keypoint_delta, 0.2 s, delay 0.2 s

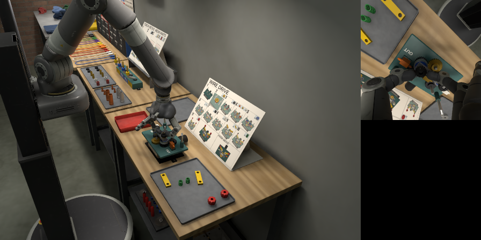R -69 742 1091, 0 100 0, -90 0 44, 24, tips 0 -25 158, 30 124 158, 0 23 160, -30 122 159. Base. Camera 863, 0 52 85, 100 -1 0

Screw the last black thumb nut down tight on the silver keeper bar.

R500500500483500508518500492t500504498i500498502m500493496r500501499 B500500500
